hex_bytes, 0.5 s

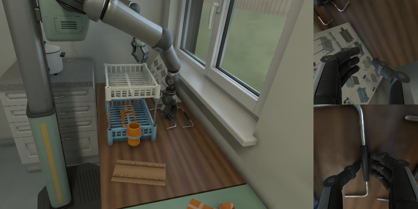R 120 671 1075, 0 100 -1, 89 0 46, 22, tips 0 -21 145, 23 19 147, 0 19 147, -23 18 147. L -76 425 1370, 20 97 -11, -91 22 36, 26, tips 0 23 145, 23 -21 146, 0 -21 147, -23 -21 147. Base. Camera 689, 4 49 87, 100 -8 0

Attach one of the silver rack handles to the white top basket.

805804809800800800FFF8008257F68007CD8028007B18018007C47F7800800800800800800CA8800800800800800800800800800800800800800800800
